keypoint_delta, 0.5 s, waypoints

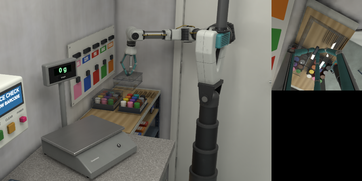R -47 702 2226, -8 100 2, 93 9 -36, 6, tips 0 -14 198, 5 6 196, -4 6 196. Base. Camera 878, 0 35 94, 100 0 0

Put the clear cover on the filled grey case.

R539501367509502491502500497t500516494i485489493m514489493 B500500500
